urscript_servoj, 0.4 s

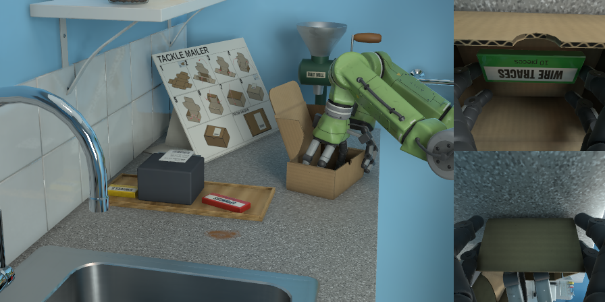R joints 4 -14 40 95 160 142 -34, 458 -85 34, 13 54 -83, -98 18 -3, 104, tips 19 -60 147, 18 60 147, -18 62 146, -18 -62 146. L joints -28 -11 55 73 126 135 57, 487 3 23, 21 -3 -98, 16 99 0, 107, tips 18 63 146, 18 -60 146, -18 -55 147, -18 55 147. Torso joints 743. Base. Camera 121 1423 532, 37 -88 -30, -92 -40 1
servoj([0.0679, -0.2503, 0.6948, 1.6553, 2.7977, 2.4780, -0.5933]) # right
rq_move(45) # right
set_thumb([0.019, -0.060, 0.147]) # right
set_index([0.018, 0.060, 0.147]) # right
set_middle([-0.018, 0.062, 0.146]) # right
set_ring([-0.018, -0.062, 0.146]) # right
servoj([-0.4815, -0.1858, 0.9612, 1.2804, 2.1963, 2.3546, 0.9912]) # left
rq_move(39) # left
set_thumb([0.018, 0.063, 0.146]) # left
set_index([0.018, -0.060, 0.146]) # left
set_middle([-0.018, -0.055, 0.147]) # left
set_ring([-0.018, 0.055, 0.147]) # left
set_torso([0.743])
set_base([0.000, 0.000, 0.0000])

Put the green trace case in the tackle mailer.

servoj([0.0680, -0.2497, 0.6961, 1.6547, 2.7967, 2.4803, -0.5953]) # right
rq_move(44) # right
set_middle([-0.018, 0.020, 0.145]) # right
set_ring([-0.018, -0.020, 0.145]) # right
servoj([-0.4801, -0.1858, 0.9571, 1.2814, 2.1986, 2.3497, 0.9923]) # left
rq_move(37) # left
set_thumb([0.018, 0.064, 0.146]) # left
set_index([0.018, -0.061, 0.146]) # left
set_base([0.000, 0.000, -0.0001])
